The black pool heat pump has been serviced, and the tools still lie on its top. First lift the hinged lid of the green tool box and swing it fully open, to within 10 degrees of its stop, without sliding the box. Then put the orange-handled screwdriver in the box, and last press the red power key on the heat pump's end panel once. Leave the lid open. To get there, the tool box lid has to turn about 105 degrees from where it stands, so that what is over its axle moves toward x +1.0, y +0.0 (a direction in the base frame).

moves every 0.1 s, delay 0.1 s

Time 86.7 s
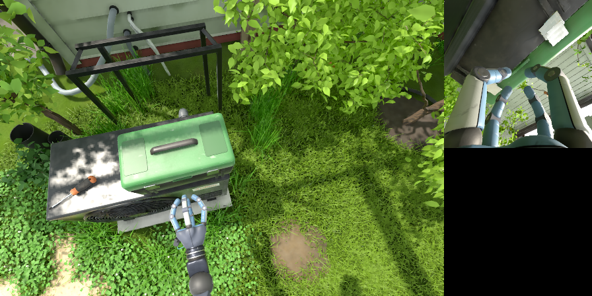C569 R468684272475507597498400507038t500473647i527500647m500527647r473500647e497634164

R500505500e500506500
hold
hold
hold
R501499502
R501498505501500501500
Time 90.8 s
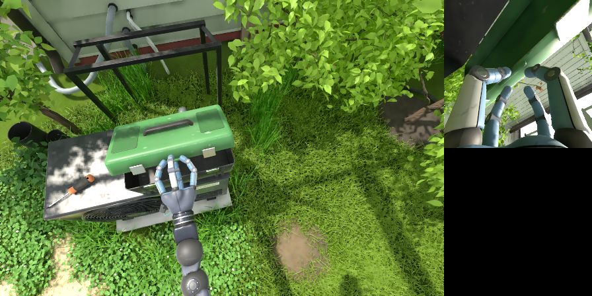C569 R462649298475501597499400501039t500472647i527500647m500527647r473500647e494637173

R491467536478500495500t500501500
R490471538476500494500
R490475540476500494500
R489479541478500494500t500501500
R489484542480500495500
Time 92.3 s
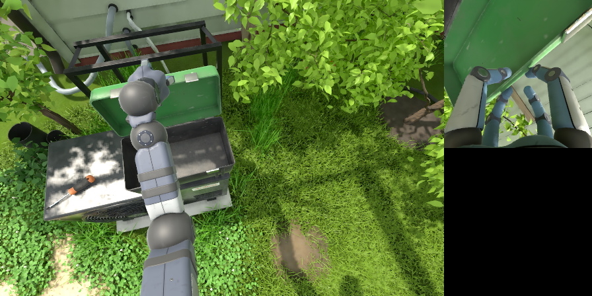C569 R448628354482568571483426566038t500473647i527501647m500527647r473501647e474609248

R496507512498500500500t500495500i506497500m500505500r494497500
R497507510t500492500i511497500m500508500r489497500
R498506505t500490500i516497500m500511500r484496500
R500505501499500500500t500489500i519497499m500512500r481496499
Rt500489500i519498499m500512500r480497499
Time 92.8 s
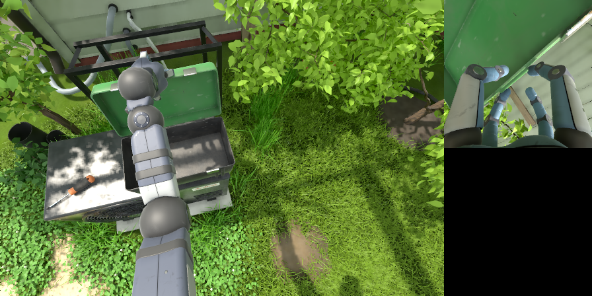C569 R446630360482570570483428567052t500465647i535500646m500534647r465501646e473603253

Ri511500500r485498498
Ri506500500r489498499
R501501498
R501498497498499499500i500500501r498498501
R502495495496499498500i498500501r501498501
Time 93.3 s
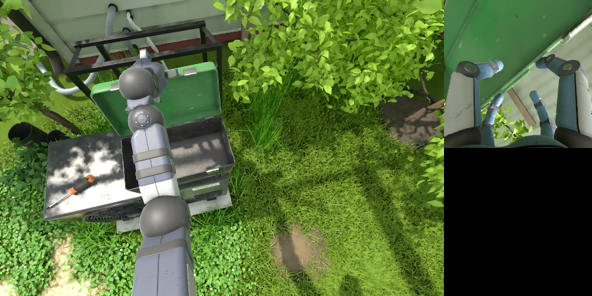C569 R446630360482570569483429568075t500455647i551500646m500545647r446500645e473603253

R503492489i497499501r503498501
R504490482500500500500i495500500r506499501
R503493475502500502500r507502501
R499496473504501504500r506502501
R490502466507501507500i498500500r505502500
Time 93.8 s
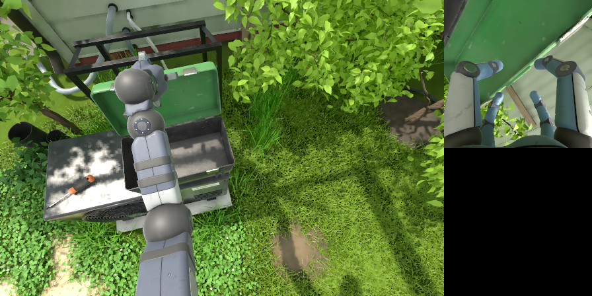C569 R447627352482572567482430569075t500454647i547500647m500546647r450498646e474607250

R479508458509501510500
R474512451507500511500
R472513449503500511500
R473513450500499511500
R472513449498499511500
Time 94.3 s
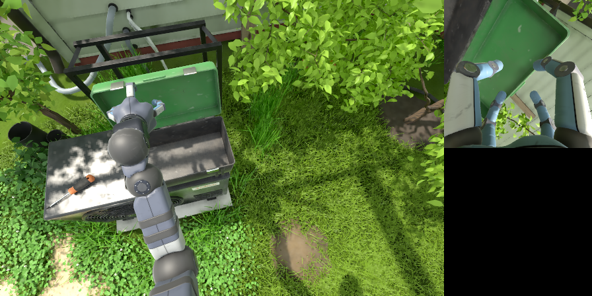C569 R437630330472560575495421561075t500454647i546500647m500546647r454500646e475626228

R472512449497498510500
R471513449496497509500
R472514450495497509500
R473517450493497508500
R473524453491497506500
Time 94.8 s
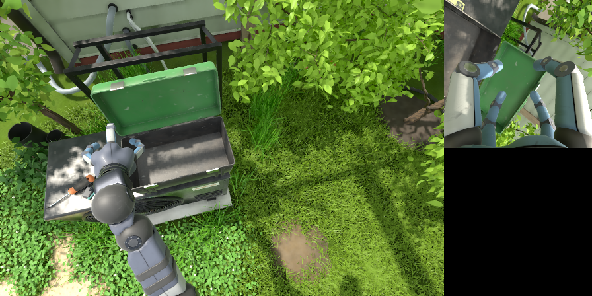C569 R422637302459558570507425566075t500454647i546500647m500546647r455500646e477634209

R475532458489498504500
R479540464486499502500
R482547469484501500500
R485551475483502498500
R486553477483503496500
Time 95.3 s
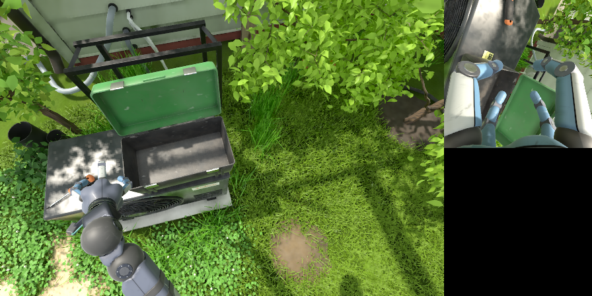C569 R411655281454569556511442581075t500454647i546500647m500546647r455500646e479637199

R487553479483504495500
R487552480483505494500
R488549481483505493500
R489544483485504492500
R492534487488503493500
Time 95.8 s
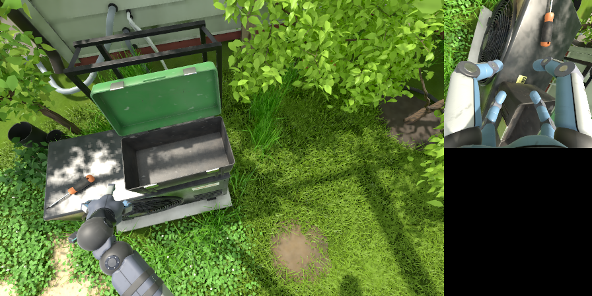C569 R404684269465587534514469594075t500454647i546500647m500546647r455500646e474635202

R494523491492502495500
R498511496496501498500
hold
R501500500
hold
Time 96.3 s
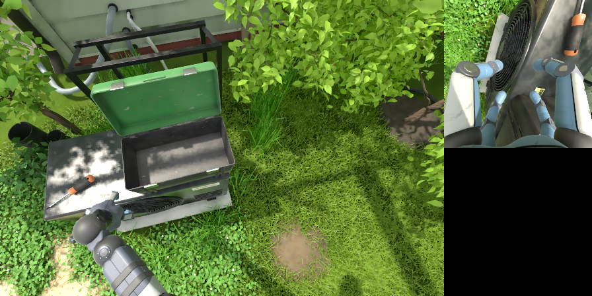C569 R402695265473593524515480597075t500454647i546500647m500546647r455500646e469633205

hold
B503507500
B507519500
R497499502500500500500 B511533500
B515544500
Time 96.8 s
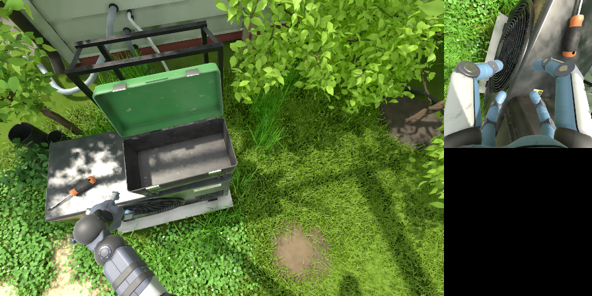C569 R402695265473593524515480597075t500454647i546500647m500546647r455500646e470633205

B518552500
B519557500
B520558500
B519555500
B517548500
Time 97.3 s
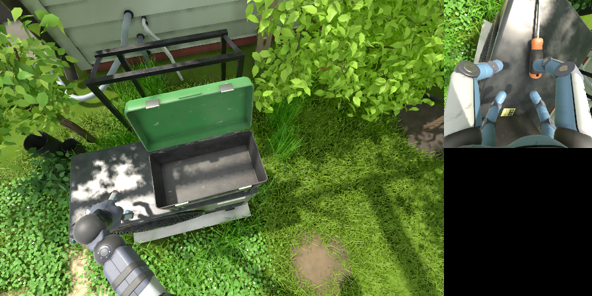C569 R402695265473593524515480597075t500454647i546500647m500546647r455500646e469633205

B513539500
B509527500
B504513500
hold
hold
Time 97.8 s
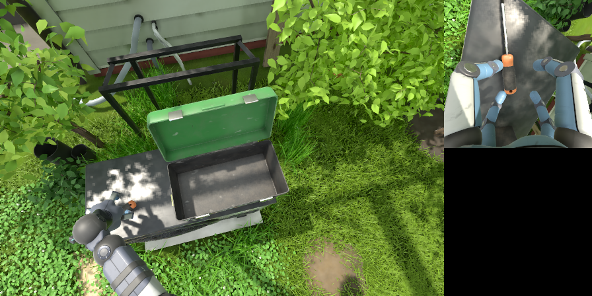C569 R401695265473593524515480597075t500454647i546500647m500546647r455500646e469633205

hold
hold
hold
hold
R501504502497500497500
R502509505495499493500
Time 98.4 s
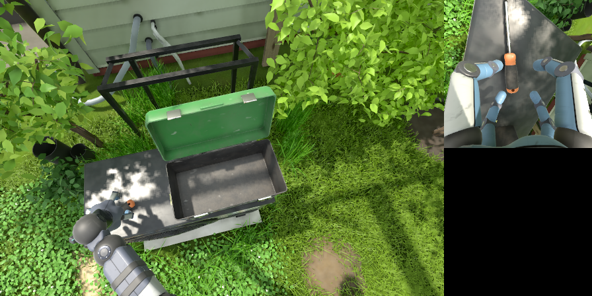C569 R402695265473593524515480597075t500454647i546500647m500546647r455500646e469633205

R501513508493499491500
R501515507491499489500
R502516506492499491500
R501516504494499493500
R501517500495500495500
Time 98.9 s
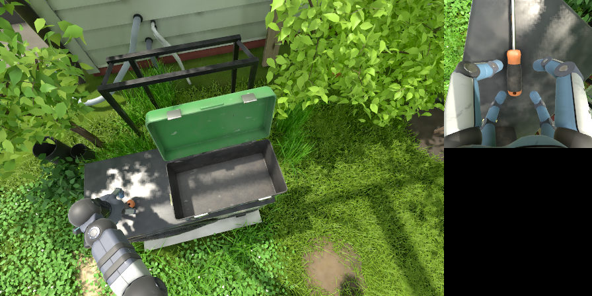C569 R403702268487599511511490599075t500454647i546500647m500546647r455500646e459627216

R499514500496500496500t500502500i498500500m500498500r501500500
Rt500506500i495500500m500495500r505500500
R500502500500500499500t500509500i492500500m500491500r508500500
Rt500511500i489500500m500489500r511500500
Rt500511500i488500500m500488500r512500500
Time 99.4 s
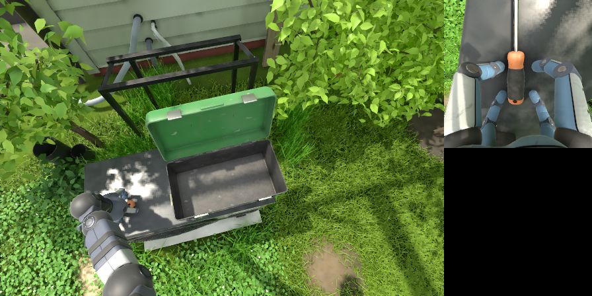C569 R403708268493600506510495599066t500459647i542500647m500542647r458500646e453621221

Rt500511500i488500500m500488500r511500500
Rt500506500i489500500m500493500r511500500
Rt500500499i495500500m500500499r499500500
Rt500505498i495500498m499492497r506500498
Rt500514495i483500493m499480492r517501493
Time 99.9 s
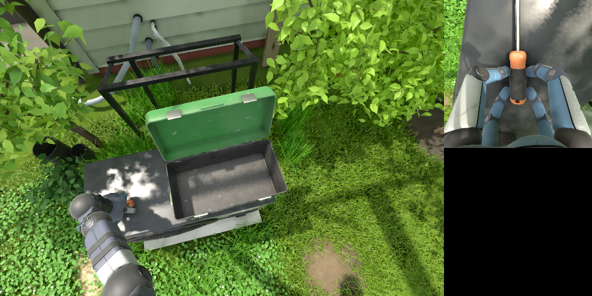C569 R403708268494600506510495599046t500470647i529500648m501532648r469499647e453621221

Rt500522491i473500486m499470486r529501486
Rt500522489i470499484m499468484r531502484
R500498500i471496484m497471485r528503486
R500492500502500502500t500519491i472494485m496472486r526505487
R500485500504500504500m495472486
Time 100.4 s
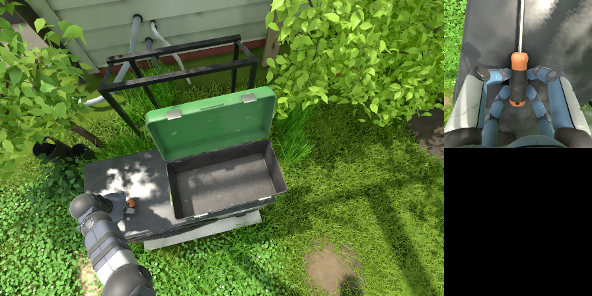C569 R403708267494600506510495599036t500475645i526503646m503527645r474497645e453621221

R501480499506501507500i472493485r526506488
R501476499508501510500
R502469499512502514500i472492484r526507487
R504462499514504517500
R506456499513507518500i472491484m494472486r526508487
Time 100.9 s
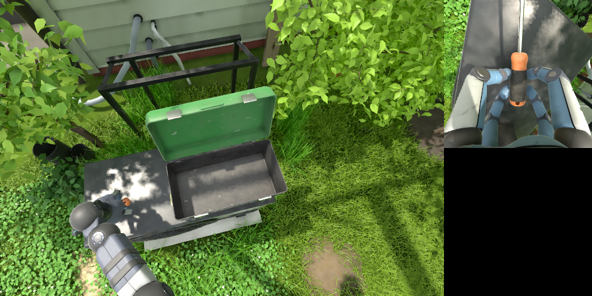C569 R403696268479596520514483598036t500475646i526503646m503527645r474497645e465631210

R507452501511509518500
R507452502509509516500i472490484m493472486r526509486
R507457501507508514500
R505467501505507511500r526510486
R503477501504505508500
